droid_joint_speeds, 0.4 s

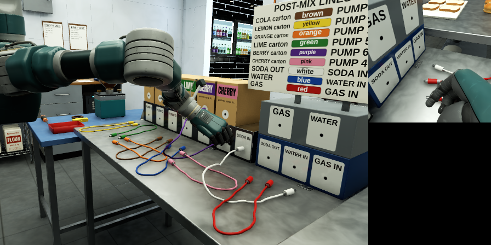R joints 102 51 -119 107 -140 80 -19, 630 -265 939, 60 12 -79, 19 -98 0, 14, tips 15 26 124, 15 68 126, 7 43 74, -10 40 66, -21 39 60. Torso joints 658. Base. Camera 70 -917 1195, 51 83 -23, 86 -52 3

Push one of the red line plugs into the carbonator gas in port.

[0.00, -0.01, 0.00, 0.00, 0.00, 0.01, 0.00, 0.85, 0.000, 0.000, 0.000, 0.000, 0.000, 0.000, 0.000, 0.000, 0.000, 0.000, 0.000, 0.000, 0.000, 0.000, 0.000, 0.000, -0.018, -0.214, -0.020]
